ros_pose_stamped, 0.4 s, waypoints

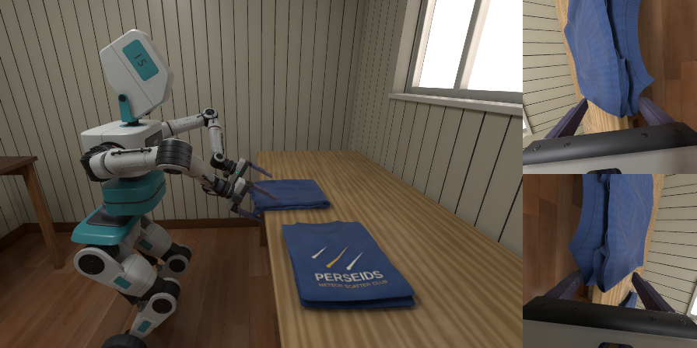R 600 -117 4, 86 5 -50, 50 0 87, 106. L 600 128 6, 87 -5 -50, -50 0 -87, 106. Base. Camera 524 -1054 507, 5 94 -35, 100 -5 0
right_pose: {position: {x: 0.5998, y: -0.1172, z: 0.0043}, orientation: {x: 0.604, y: 0.621, z: 0.369, w: 0.337}}
right_gripper: {position: 0.1057}
left_pose: {position: {x: 0.5999, y: 0.1278, z: 0.0062}, orientation: {x: -0.602, y: 0.622, z: -0.369, w: 0.339}}
left_gripper: {position: 0.1060}
base: {forward: 0.0000, left: 0.0000, turn_left: 0.000}

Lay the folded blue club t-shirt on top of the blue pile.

right_pose: {position: {x: 0.5846, y: -0.1174, z: 0.0171}, orientation: {x: 0.604, y: 0.620, z: 0.370, w: 0.337}}
right_gripper: {position: 0.0817}
left_pose: {position: {x: 0.5845, y: 0.1285, z: 0.0180}, orientation: {x: -0.602, y: 0.621, z: -0.369, w: 0.340}}
left_gripper: {position: 0.0820}
base: {forward: 0.0002, left: 0.0000, turn_left: 0.000}
